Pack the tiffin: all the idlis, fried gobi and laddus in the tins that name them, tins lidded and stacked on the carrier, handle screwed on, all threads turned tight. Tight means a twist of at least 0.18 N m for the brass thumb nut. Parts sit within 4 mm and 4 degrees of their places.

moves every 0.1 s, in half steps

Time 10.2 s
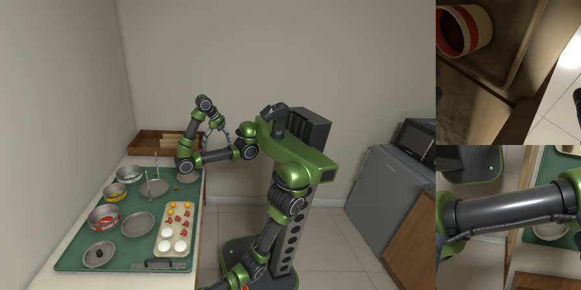C528 R506631506501600500404501473126t500425646i512574647m488574647e463656492 L474792342461588472587545520126t500575645i512426647m488426647e553737401

R502500502 L502498502t500499500i500501500m500501500
L511506505500502502500t500491500i500509500m500509500
L527520508503504506500t500488500i500512500m500512500
L555542517505508509500t500489500i500511500m500511500
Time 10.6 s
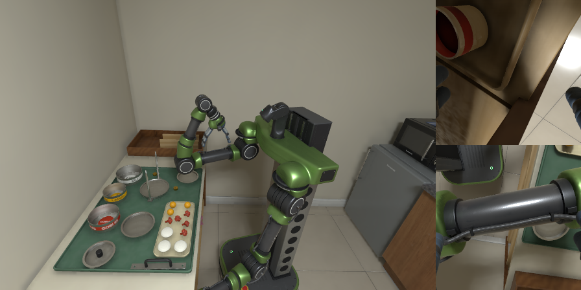C528 R506631506501600500404501473126t500425646i512574647m488574647e463656492 L476793343460587473587546519113t500566646i512436647m488436647e554737402

L582560525510514515500t500496500i500499500m500499500
L610570536511518519500t500491501i500507501m500507501
L633570547511520523500t500497500i500504500m500504500
L649558555509522525500t500497499i500503499m500503499
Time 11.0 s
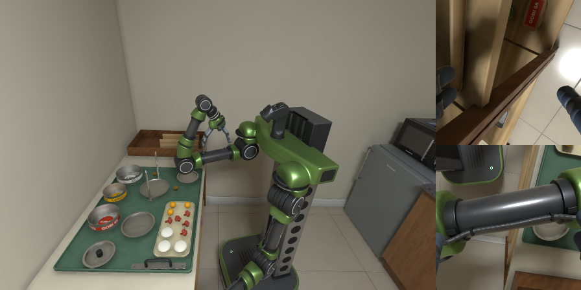C528 R506631506501600500404501473126t500425646i512574647m488574647e463656492 L491803348449584482584553515100t500559646i512441647m488441647e569741409

L658544562507524525500t500500499i500499500m500499500
L662522563505524524500t500487501i500508501m500508501
L663500561503524520500t500499500i500501500m500501500
L662478553498524512500t500494500i500505500m500505500
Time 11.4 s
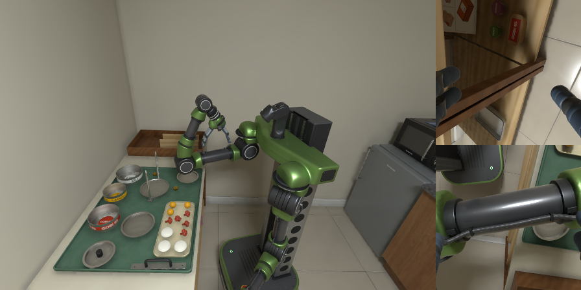C528 R506631506501600500404501473126t500425646i512574647m488574647e463656492 L516807357438578492578563506092t500553646i512444648m488444648e587742426

L661458543495524507500t500507499i500497499m500497499
L659442529494524499500i500498499m500498499
L657430513495524491500
L657422499498520482500
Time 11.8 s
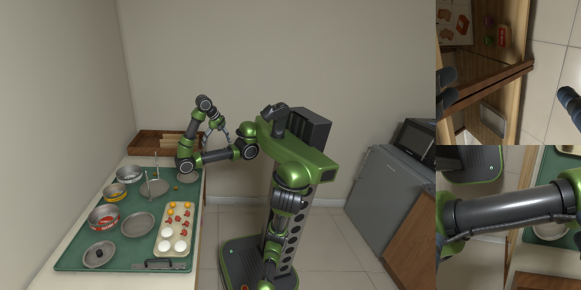C528 R506631506501600500404501473126t500425646i512574647m488574647e463656492 L539799361437578498578563495099t500559645i512442647m488442647e591739443

L656418489501518476500
L655416485502512471500
L653414484506508471500
L654414488508504469500
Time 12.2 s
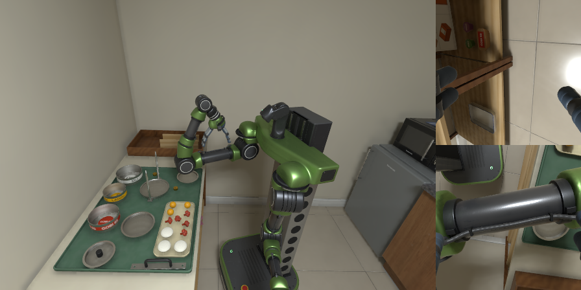C528 R506631506501600500404501473126t500425646i512574647m488574647e463656492 L563786359448585502585552489100t500559645i512442646m488442646e583738446

L652412492508500469500
L653412498508498469500
L652410508508496469500
L652414518506496467500
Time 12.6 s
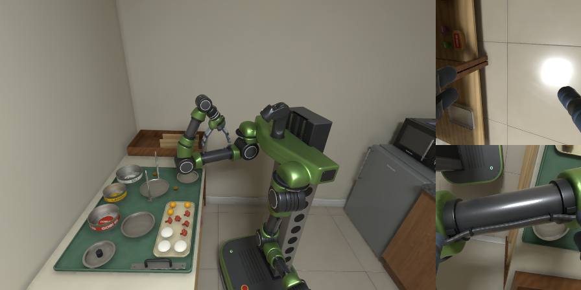C528 R506631506501600500404501473126t500425646i512574647m488574647e463656492 L586773359462592505592539492100t500559645i512442646m488442646e577740440

L653418530503498463500
L649428541498504458500
L642440552494512452500
L622454552489518451500
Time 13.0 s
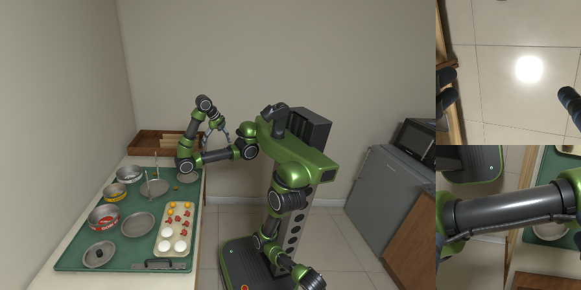C528 R506631506501600500404501473126t500425646i512574647m488574647e463656492 L608763365481598504598519489100t500559645i512442646m488442646e574740437

L597466548488524455500
L567476535489520465500
hold
hold
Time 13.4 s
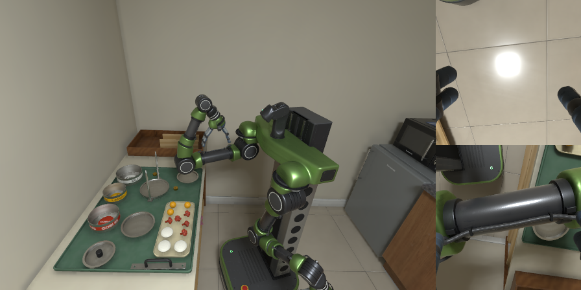C528 R506631506501600500404501473126t500425646i512574647m488574647e463656492 L619760370499600500598501479100t500559645i512442646m488442646e568738445

hold
L504500499500502498500
hold
hold
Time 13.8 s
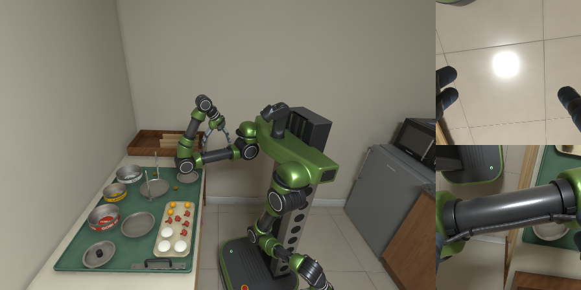C528 R506631506501600500404501473126t500425646i512574647m488574647e463656492 L619760370500600500597500478100t500559645i512442646m488442646e567738445

hold
R502496502 L502498500
R502492502e500492500 L502492500e502492500
R502484502e500484500 L502484500e502484500
R502474500e500476500 L502474502e500474502
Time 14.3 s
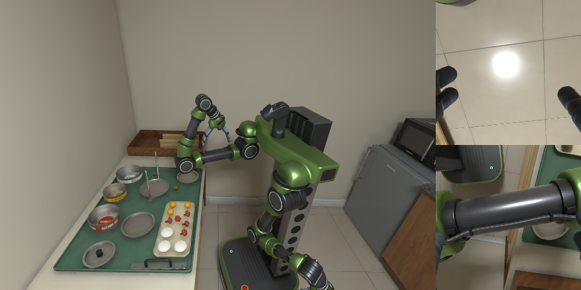C528 R506629506501600500404501473126t500425646i512574647m488574647e463655492 L619758370500600500597500478100t500559645i512442646m488442646e567737445

R502464500e500466500 L500464502e500464502
R502454500e500456500 L500454502e500454502
R502444502e500446500 L500444500e502446500
R502436502e500438500 L502436500e504442497
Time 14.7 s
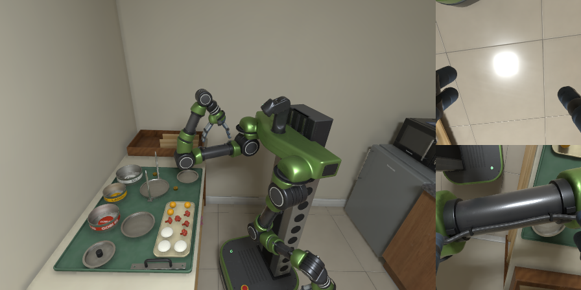C528 R506622506501600500404501473126t500425646i512574647m488574647e463649492 L619751370500600500597500478100t500559645i512442646m488442646e567731445

R502428502e498428500 L502428500e503442496
R502430502e500432500 L502432500e503442496
R502432502e500434500 L502434502e504442497
R502438502e500440500 L502438502e502442500
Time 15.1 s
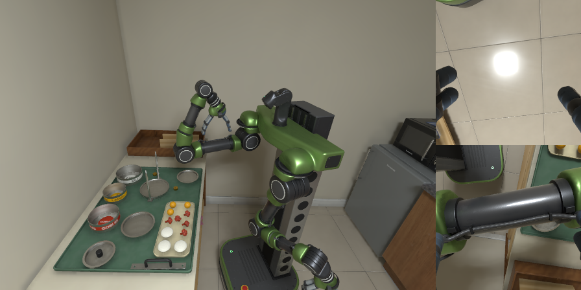C528 R506612506501600500404501473126t500425646i512574647m488574647e463639492 L619741370500600500597500478100t500559645i512442646m488442646e568722445

R502442502e500444500 L502442502e500440502
R502442500e500444500 L500442500e500440502
R502442500e500442500 L500442500e502440502
R502442500e500444500 L500442500e502440502
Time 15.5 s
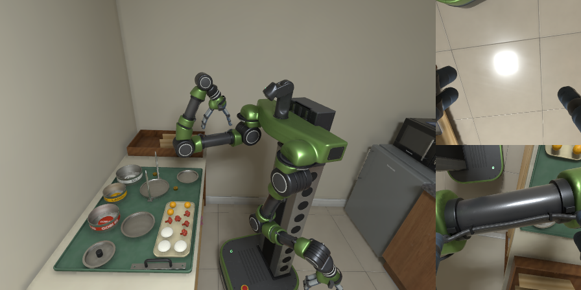C528 R506603506501600500404501473126t500425646i512574647m488574647e463630492 L619732370500600500597500478100t500559645i512442646m488442646e568713445

R502440502e500440500 L502440502e502440500
R502440502e500442500 L502440502e500440500
R502442502e500442500 L502442502e500440502
R502438502e500440500 L502440500e502440500
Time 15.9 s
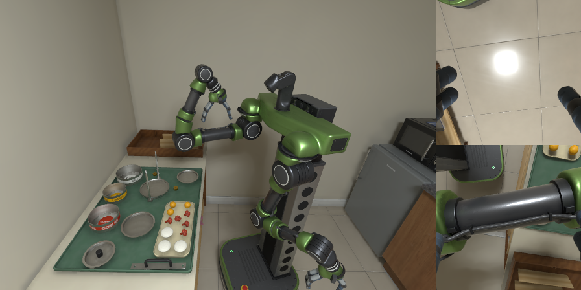C528 R506594506501600500404501473126t500425646i512574647m488574647e463621492 L619723370500600500597500478100t500559645i512442646m488442646e568705445

R502440502e500442500 L502440500e502440500
R502440502e500442500 L502440500e502440502
R504438501e500440500 L502438502e502440500
R504440501e500440500 L500440502e502440502
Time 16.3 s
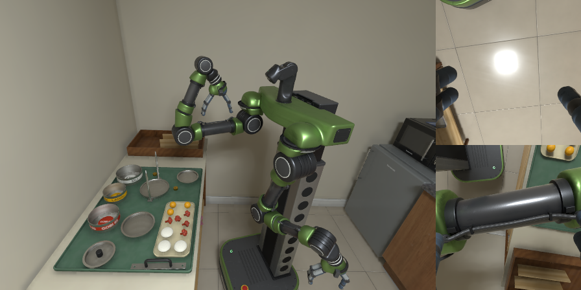C528 R506585506501600500404501473126t500425646i512574647m488574647e463612492 L619714370500600500597500478100t500559645i512442646m488442646e568696445

R502440502e500442500 L500440502e500440502
R502442500e500444500 L500442502e500440502
R502440500e500442500 L502440500e502442500
R502440500e500442500 L502442500e502442500
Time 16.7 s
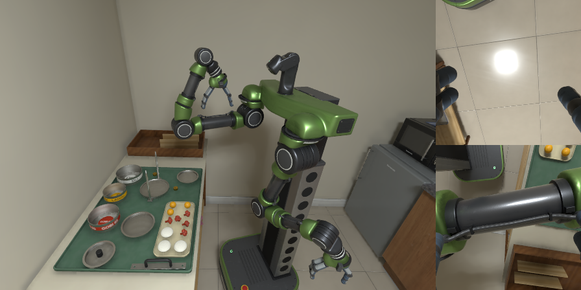C528 R506576506501600500404501473126t500425646i512574647m488574647e463603492 L619705370500600500597500478100t500559645i512442646m488442646e568687445

R502442502e500444500 L502442500e502442500
R502442502e500444500 L502442502e502442500
R502444502e500446500 L502444502e500442502
R502442502e500444500 L502442502e500442502
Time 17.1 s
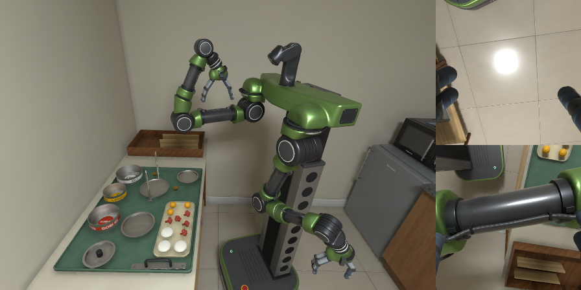C528 R506568506501600500404501473126t500425646i512574647m488574647e463594492 L619697370500600500597500478100t500559645i512442646m488442646e568678445

R502442502e500444500 L502442502e500440502
R504440501e500440500 L502440500e502440500
R504442501e500442500 L502442500e502440502
R504442501e500442500 L502442500e502440502
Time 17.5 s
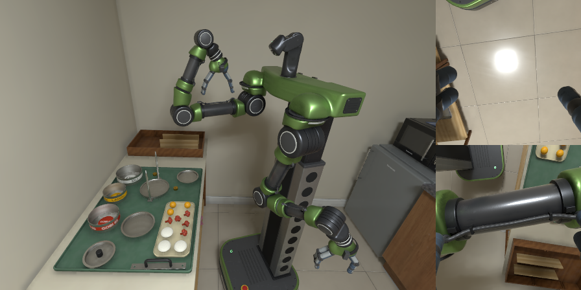C528 R506559506501600500404501473126t500425646i512574647m488574647e463585492 L619688370500600500597500478100t500559645i512442646m488442646e568669445

R502440502e500442500 L502442502e502440502
R502440502e500442500 L502440502e500440502
R502438502e500440500 L502440502e502440502
R502440502e500442500 L502440502e502440502
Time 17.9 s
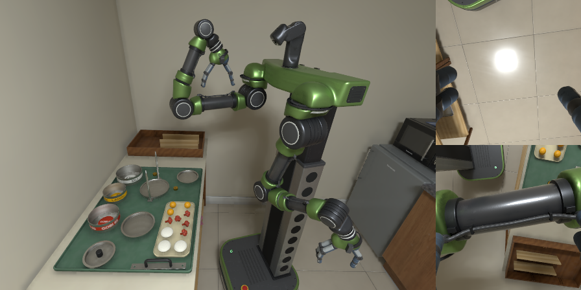C528 R506550506501600500404501473126t500425646i512574647m488574647e463577492 L619679370500600500597500478100t500559645i512442646m488442646e568660445

R502446502e500448500 L502446500e501440504
R502454500e500456500 L502454500e499440506
R502464500e500466500 L502464500e499450506
R502474502 L502474502e501464504
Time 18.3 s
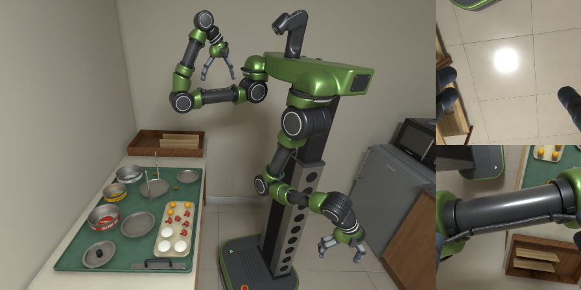C528 R506543506501600500404501473126t500425646i512574647m488574647e463569492 L619672370500600500597500478100t500559645i512442646m488442646e567651445

R502484502
hold
hold
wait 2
B500500498
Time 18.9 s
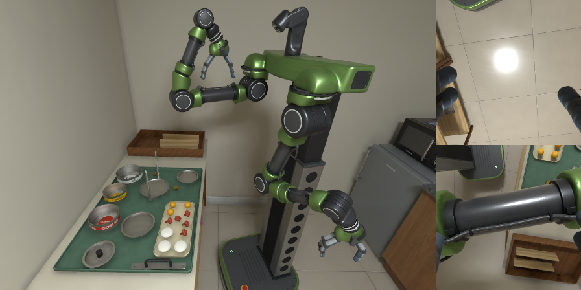C528 R505542506501600500404501473126t500425646i512574647m488574647e463567492 L619671370500600500597500478100t500559645i512442646m488442646e567649446

R504498501 B501499493
B502497484
L500498502 B504495474
B505493464
